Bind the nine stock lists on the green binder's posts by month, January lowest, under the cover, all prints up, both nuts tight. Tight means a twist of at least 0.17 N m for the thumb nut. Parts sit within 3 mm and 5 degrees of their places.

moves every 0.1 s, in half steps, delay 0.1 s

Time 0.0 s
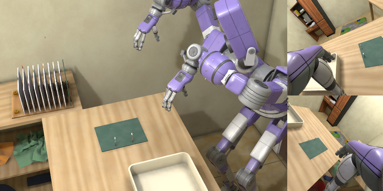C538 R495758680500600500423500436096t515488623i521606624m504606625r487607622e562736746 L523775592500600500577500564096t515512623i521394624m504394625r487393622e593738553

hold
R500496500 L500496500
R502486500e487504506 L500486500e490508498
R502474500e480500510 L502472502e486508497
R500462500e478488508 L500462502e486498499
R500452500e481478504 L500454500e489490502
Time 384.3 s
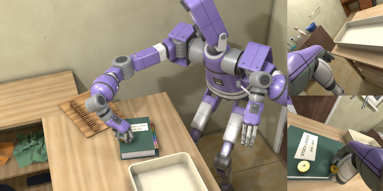C538 R464825587500600501595500468024t515527624i524566625m506565625r490540566e465778659 L592789555500600500532500595096t515512623i521394624m504394625r487393622e667776582

Rt500503500i500496500m500496500
Rt500500501i500496500m500496500
Rt500498500i500495500m500498500
Ri500495500m500501500
Rt500507498i500499499m500498499r500500499
R500502500t501515497i499495498m500494498r500500497
hold
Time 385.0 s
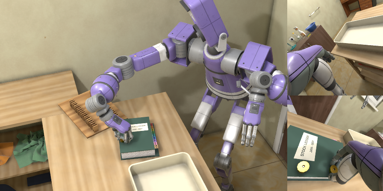C538 R464825587500600500595500468019t515528624i524561625m506562625r490540566e465778659 L592789555500600500532500595096t515512623i521394624m504394625r487393622e667776582

Rt502515497i498493498m500494498r500500497
R500500500500504500500t502516495i498492497m499493497r500500497
R500500500500510500500t502519494i498491497m499492496r500500497
R500500500500518500500t502516495i499492497m500493497r500500497
R500500498498526500500t502515496i499493498r500500497
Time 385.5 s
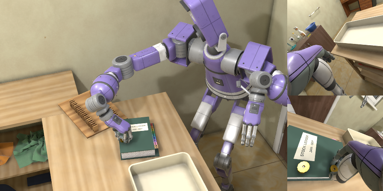C538 R464825587500600500593500464016t515530624i523561625m506561625r490540561e464778661 L592789555500600500532500595096t515512623i521394624m504394625r487393622e667776582

R502500500498524500500e487498528
R502500500500514498500r500501497
hold
R500500500500500500500
R500500500500506500500t503518494i498492497r500501499
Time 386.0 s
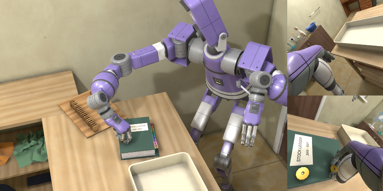C538 R464825587501600500588500452017t514529624i524561625m507561625r490541557e462778665 L592789555500600500532500595096t515512623i521394624m504394625r487393622e667776582

R500500500500518500500t502515495i499493497
R500500500500526500500r500501499
R500500500498524500500i499493498r500501499
R500500500498516500500t503515496i498494498m499493497
R500500500500508500500
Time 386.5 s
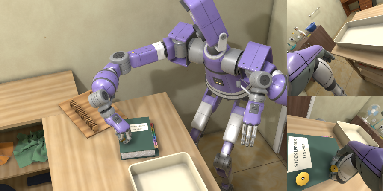C538 R464825587500600500578500438017t514529624i524561625m507561625r490543556e460778670 L592789555500600500532500595096t515512623i521394624m504394625r487393622e667776582

hold
hold
R500500500500512500500
R500500500500526500500
R500500500500540500500e491492539
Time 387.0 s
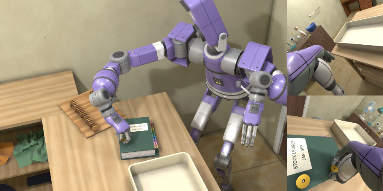C538 R464825587500600500573500432017t515529624i523561625m506561625r490543555e460778673 L592789555500600500532500595096t515512623i521394624m504394625r487393622e667776582

R500500500500546500500
R500500500500544500500
R500500500498534500500
R500500500498520500500
hold
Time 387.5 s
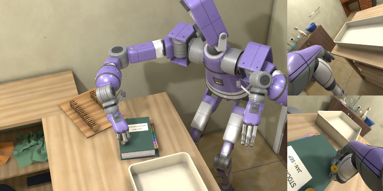C538 R464825587500600500546500411017t514530624i523561625m506561625r490543555e458776680 L592789555500600500532500595096t515512623i521394624m504394625r487393622e667776582

Rt503516495i499493498
Rt504518494i499492497m500491496
R500500500500502500500t504522493i499490497m500490496
R500500500500512500500
R500500500500526500500
R500500500500540500500e497484518
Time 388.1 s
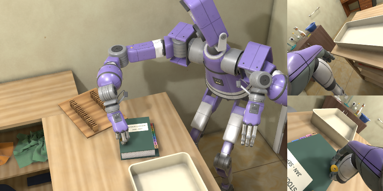C538 R464825587500600500537500407016t513530624i524561625m506562625r490543555e458776682 L592789555500600500532500595096t515512623i521394624m504394625r487393622e667776582

R500500500500546500500
R500500500500542500500
R500500500500534498500t509521493m499488495
R498500500500520498500
R498500500500508500500t512521493i498492497m499487494
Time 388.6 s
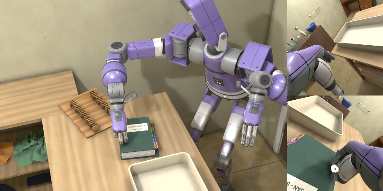C538 R464825587501600500506500400016t510530624i524559625m506562625r490543555e457773685 L592789555500600500532500595096t515512623i521394624m504394625r487393622e668776582

hold
hold
R498500500500510500500
R498500500500520500500
R498500502500530500500
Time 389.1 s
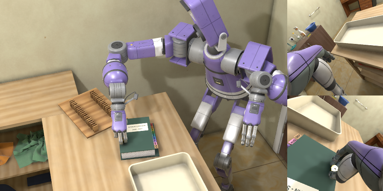C538 R465825587500600500499500400015t517531624i524558624m506562625r490543555e457773685 L592789555500600500532500595096t515512623i521394624m504394625r487393622e668776582

R498500502502534500500t504521493i498494498
R496500501502532500500
R496500501500526500500i498495498m499485493
R494500501500516500500
hold
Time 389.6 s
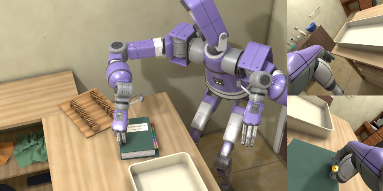C538 R465825587501600500476500403015t514531624i523558624m507564625r490543555e457773685 L592789555500600500532500595096t515512623i521394624m504394625r487393622e668776582

hold
R496498501500498502500t506516495i499497499m499488495
R496498501500494502500t502506499i500499500m499496499
R493496503500492500500t500499500i500501500m500501500e499494504
R494496501500488500500t500499500i500501500m500501500e499492504
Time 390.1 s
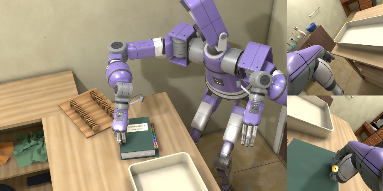C538 R465824587500600499480499402017t514530624i524559625m507565626r490543555e457773685 L592789555500600500532500595096t515512623i521394624m504394625r487393622e667776582

R496498501500476500500t500498500i500501500m500502500
R498500502502460500500t500498500i500501500m500502500
R498500502502438500500t500495500i500506500m500505500r500499502
R500500500500422500500i499509500r500499505
R500500498500412500500t501496500i499509500r500499506
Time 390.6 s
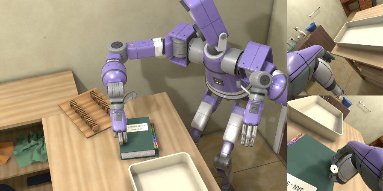C538 R464824587500600500523500403028t514525624i524566625m507570626r490542557e457774684 L592789555500600500532500595096t515512623i521394624m504394625r487393622e667776582

R500500498500402500500i500505500m499501499r500499505
R500500498500394500500i500501500r500499505
R502502498500388500500r500499504
R502502500500394500500r500499503
R502502500500410500500
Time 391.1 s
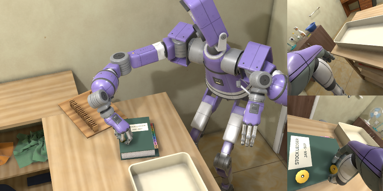C538 R464825587501600500592499461033t515523624i523570625m506571625r490540565e464778661 L592789555500600500532500595096t515512623i521394624m504394625r487393622e667776582

R500502500500432502500r500500501
R500502500502454502500
R500500500502472502500
hold
hold
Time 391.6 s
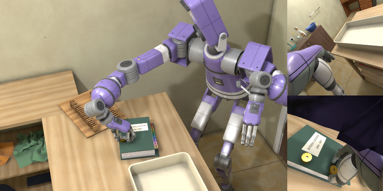C538 R465825587501600500600499499033t515523624i523570625m506571625r490540566e471777648 L592789555500600500532500595096t515512623i521394624m504394625r487393622e667776582

hold
Rt500504500i500497500m500496500
R500500500500498500500
Rt500504500i500496500m500496500
R500500500500500500500t500504500i500496500m500496500
Rt500504500m500496500
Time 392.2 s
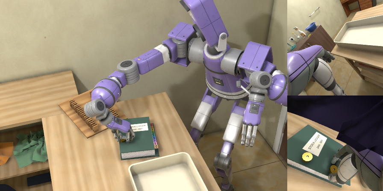C538 R465825587500600500600500499025t515526624i523567625m506566625r490540566e471776647 L592789555500600500532500595096t515512623i521394624m504394625r487393622e667776582

Rt500499500i500496500m500496500
Ri500496500m500496500
Ri500496500m500496500
Ri500496500m500496500
Ri500496500m500501500
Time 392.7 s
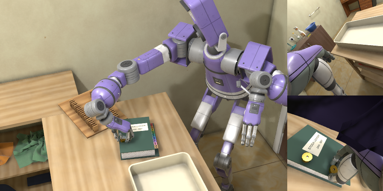C538 R465825587500600500600500499020t515525624i524561625m506561625r490540566e471776648 L592789555500600500532500595096t515512623i521394624m504394625r487393622e667776582

R498502500i500496500
Rt501508498i500498499m500496498
Rt501515496i499495497m500492497r500500497
Rt501516496i498494497m500491497
R500500500500502500500i498493497r500500497
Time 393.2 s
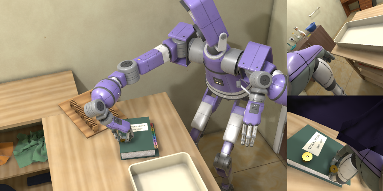C538 R464825587500600500600500499017t515528624i524560625m506561625r490540564e471777647 L592789555500600500532500595096t515512623i521394624m504394625r487393622e667776582

R500500500500510500500i499493498r500500497e489494514
R500500500500518500500r500500497
R500500500500526500500r500500497
R500500500500526500500
Rt503514496r500501497
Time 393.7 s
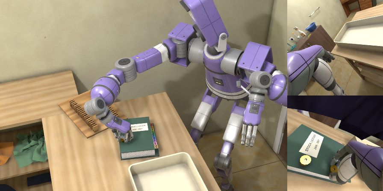C538 R465825587500600500599500483016t513529624i524559625m507561625r490540560e467776653 L592789555500600500532500595096t515512623i521394624m504394625r487393622e667776582

Rt504515496m499491496
Rt505517496i498493498m499490496r500501498
R500500500500506500500t505519494i498492497m499489495r500501498
R500500500500518500500t505521494i498491497
R500500500500526500500r500501499
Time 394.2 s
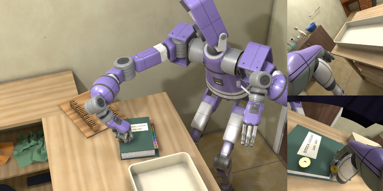C538 R464825587500600500597500476015t513529624i524559625m506560625r490542556e466777656 L592789555500600500532500595096t515512623i521394624m504394625r487393622e667776582

R500500500500524500500t506520493
R500500500500518500500t508520493m499489495
R498500498498510500500
hold
hold
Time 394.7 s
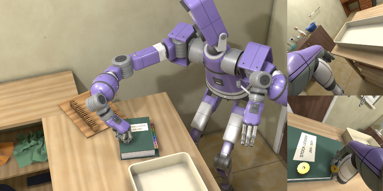C538 R464825587500600500593500463014t511530623i525558625m505560625r490543556e464778661 L592789555500600500532500595096t515512623i521394624m504394625r487393622e667776582

R500500498500508500500t510520494m500488495
R500500498500518500500
R500500498500526500500
R500500500500532500500t511520493i497491496
R498500500500536500500
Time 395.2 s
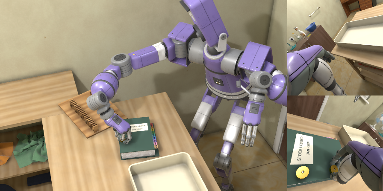C538 R464825586500600500586500449015t511529624i524559625m505559625r490543556e462778666 L592789555500600500532500595096t515512623i521394624m504394625r487393622e667776582

R500500502500534500500t512521493i497490496m500490495e487494534
R500500502500528500500
R502500502500524500500
Rt514521493i497489496
hold
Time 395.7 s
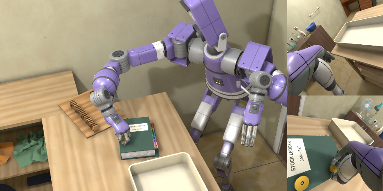C538 R464825586500600500572500431014t510530623i524560625m505558624r490543556e460777672 L592789555500600500532500595096t515512623i521394624m504394625r487393622e667776582

hold
R501498504500496500500t508511497i499494498m500496498
R501498504500492500500t499500500i501500500m500500501
R502496502502490500500t500499500i500501500m500501500
R502496502502490500500t500498500i500501500m500501500
R502500502500488500500t501498500i500502500m500502499
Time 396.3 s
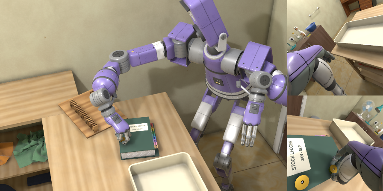C538 R464824586500600500576500435017t509528623i524561625m505560625r490543556e460777670 L592789555500600500532500595096t515512623i521394624m504394625r487393622e667776582

R503502505500484500500t501497500i500502500m500502499
R502504502500480500500t503493501i500508500m500509500r500499504
R500502500500478500500t504494501m501510500r500499505
R500500500500484500500t504497501r500499505
Rt503501500m501503500r500499506
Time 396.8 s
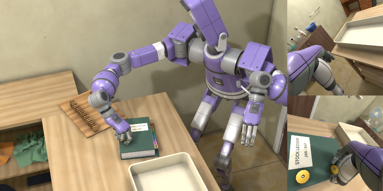C538 R464825587500600500585500448033t512522624i524569625m506570625r490542560e462778666 L592789555500600500532500595096t515512623i521394624m504394625r487393622e667776582

R500500500m500500501r500499505
Rt501505500i500497500m500498501r500499504
Rt501505500i500495500m500496500
Rm500495500
Rt500504500i499495500m500495500
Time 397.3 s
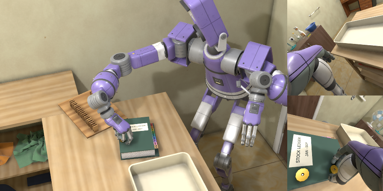C538 R465825587500600500586500449027t515526624i524566625m506569625r490540566e462778666 L592789555500600500532500595096t515512623i521394624m504394625r487393622e667776582

Rt500499500i499495500m500495500
Ri500495500m500495500
Ri500495500m500495500
Ri500495500m500495500
Ri500499500m500495500
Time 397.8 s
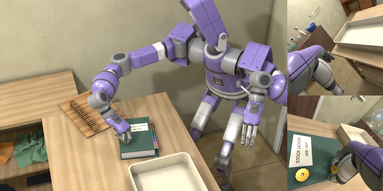C538 R465825587500600500586500449020t515525624i524559626m506560626r490540566e462778666 L592789555500600500532500595096t515512623i521394624m504394625r487393622e667776582

Rt500505499i500498499m500498499
Rt501514497i499494498m500495497r500500498
Rt502521494i498490496m500491495r500500497
R500500500500502500500t501516496i498492497m500492496
R500500500500508500500t501516496i498491497m499491496r500500497
R500500500500516500500r500500497
R500500500500524500500t501517495
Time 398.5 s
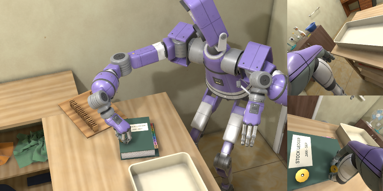C538 R465825587500600500584500446017t515527624i523558625m506560625r490540562e461778668 L592789555500600500532500595096t515512623i521394624m504394625r487393622e667776582

R498500500500526500500r500500497e491492525
R498500500500518500500t502515496
Rt504517495i499491497m500490496r500501497
Rt505520494m500489495
R498500500500502500500t505522493i498490496m500488494
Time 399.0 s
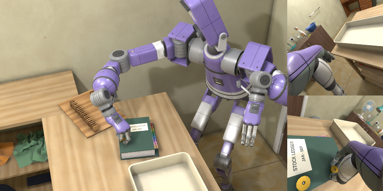C538 R465825587500600500575500434016t513528624i524557625m506560625r490541558e460777671 L592789555500600500532500595096t515512623i521394624m504394625r487393622e667776582

R498500500500514500500r500501499
R500500500500524500500
R500500500500526500500m499487494r499501499
R498500500500522500500
R498500500500512500500
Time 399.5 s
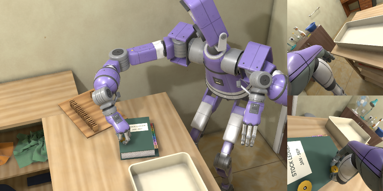C538 R465825587500600500564500423015t512528624i524556625m507561625r490542556e459777676 L592789555500600500532500595096t515512623i521394624m504394625r487393622e667776582

Rt508522493r500501499
hold
hold
R498500500500510500500
R498500500500518500500
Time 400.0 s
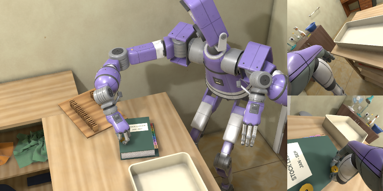C538 R465825587500600500560500420015t513528624i524556624m507561625r490543555e459777677 L592789555500600500532500595096t515512623i521394624m504394625r487393622e667776582

R498500500500526500500
R496500499500532500500
R496500499500534500500t509522493i498493498m498485494
R496500499500534500500
R496500499500530500500e497486516
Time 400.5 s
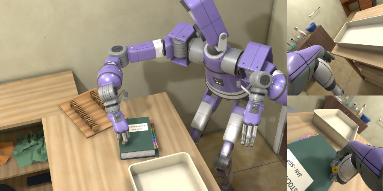C538 R465825587500600500538500407015t511529624i524555625m505561626r490543555e458776682 L592789555500600500532500595096t515512623i521394624m504394625r487393622e667776582

R498500500500524500500
R496500499500516500500t512522493i498493497m500485493
Rt508523493i498492497m500483493
Rt501519494m500482492
hold
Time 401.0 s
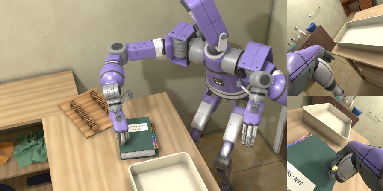C538 R465825587501600500527500404010t520532624i523553624m505561626r490543555e457774683 L592789555500600500532500595096t515512623i521394624m504394625r487393622e667776582

Rt499514495i499495498m501487494
R494500501t500505498i500498499m501496498
R494498501t501500500i500501500m500501500
R494494501t501499500i500502500m499501500
R496488501t500498500i499502500m500501500
R495476503500498500500t500498500i499502500m500501500
R496468509500496500500t499495500i500506499m500505499r500499502
R496478530500490500500t497492501i500514500m501509499r500499505
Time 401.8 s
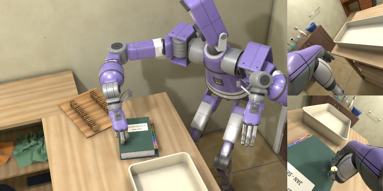C538 R464821587501600500527500404017t520529624i523558625m505564626r490543555e457773684 L592789555500600500532500595096t515512623i521394624m504394625r487393622e667776582

R494490552500482500500t496494500i500513500m501507499r500499505
R492498574502474500500i500508501r500499505
R491500582500470500500t497499500m501501500r500499505
R492504564500476500500m501500500r500499505
R496506542500484500500
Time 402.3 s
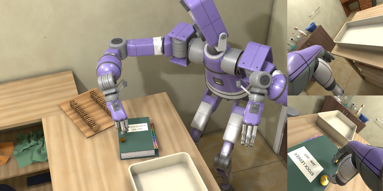C538 R462819603500600499545499411034t516522624i523571626m506572625r490541563e457774698 L592789555500600500532500595096t515512623i521394624m504394625r487393622e667776582

R499504518r500499502
hold
hold
hold
R500518498t500501500i500499500m500499500
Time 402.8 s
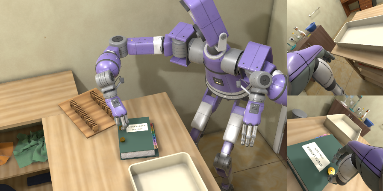C538 R462820607500600500549500413034t515522624i523571626m506572625r490540566e457774699 L592789555500600500532500595096t515512623i521394624m504394625r487393622e667776582

R500534498
R500528500502494500500
R500512500500490500500
hold
R500500500
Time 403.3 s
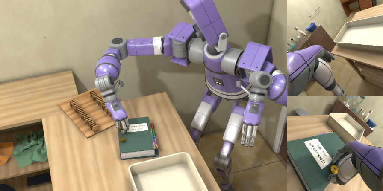C538 R462825607500600500553500415032t515523624i523570626m506571625r490540566e457776698 L592789555500600500532500595096t515512623i521394624m504394625r487393622e667776582

hold
Rt500504500i500494500m500495500
hold
Rt500504500i500494500m500495500
Rt500504500i500494500m500495500
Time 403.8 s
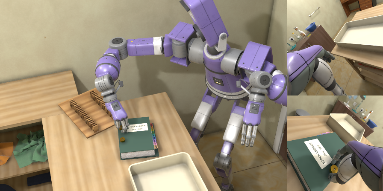C538 R462825607500600500553500415024t515527624i523564626m506566625r490540566e457776698 L592789555500600500532500595096t515512623i521394624m504394625r487393622e667776582

Rt500504500i500494500m500495500
Rt500499500i500494500m500495500
Rt500501500i500498499m500499500
Rt500510498i499495498m500496498r500500499
Rt501519495i498492497m500493497r500500497
Rt502525492i498488496m499490495
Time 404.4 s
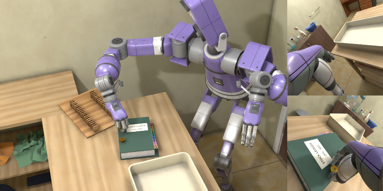C538 R462825607500600500553500415017t515529625i524560626m506562625r490540565e457776698 L592789555500600500532500595096t515512623i521394624m504394625r487393622e667776582

R500500500500504500500t503523492r500500497e500492502
R500500500500510500500t503523492i498487495m499489495r500500497
R500500500500518500500
R500500500500526500500i497488496r500501497
R500498500500524500500
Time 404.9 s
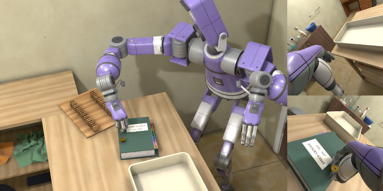C538 R462825607500600500543500410015t513530624i524559625m506562625r490540560e457774700 L592789555500600500532500595096t515512623i521394624m504394625r487393622e667776582

R498498500500514500500t506523492r500501497
R498500498
hold
R498500500500506500500t508523492r500501498
R498500500500520500500
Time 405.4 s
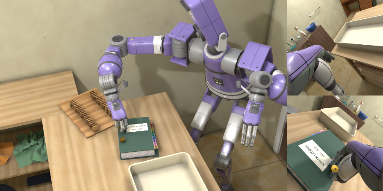C538 R462825607501600500536500407016t512530624i524559626m506562625r490542557e457774702 L592789555500600500532500595096t515512623i521394624m504394625r487393622e667776582

R498500500500526500500
R498500500500524500500
R496500499500518502500
hold
hold
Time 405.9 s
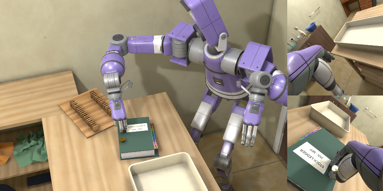C538 R463825607500600500520500402014t517531624i523557625m506562625r490542556e457774704 L592789555500600500532500595096t515512623i521394624m504394625r487393622e668776582

hold
R494500499500510500500
R494500499500518500500
R494498501500526500500t502521493m500487495r500501500
R494498501500534500500
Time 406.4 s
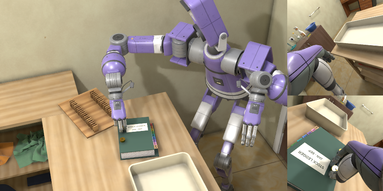C538 R463825607501600500509500400014t516531624i523557625m506563625r490542556e458774705 L592789555500600500532500595096t515512623i521394624m504394625r487393622e668776582

R494500501500536502500
R494500501500536502500
R494500501500532500500
R494500501500526500500t506522492i499492497m499486493e500494500
hold
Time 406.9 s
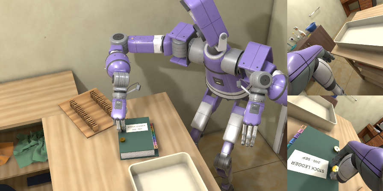C538 R463825606501600499482499402014t512531624i523556625m507563626r490543556e458773705 L592789555500600500532500595096t515512623i521394624m504394625r487393622e668776582

R491500502502506500500
hold
Rt509522492m498484493
Rt507517495i498495498m498488495
R493498503500498502500t502506499i499498500m499496499
R494498501500494502500t500499500i500501500m500501500
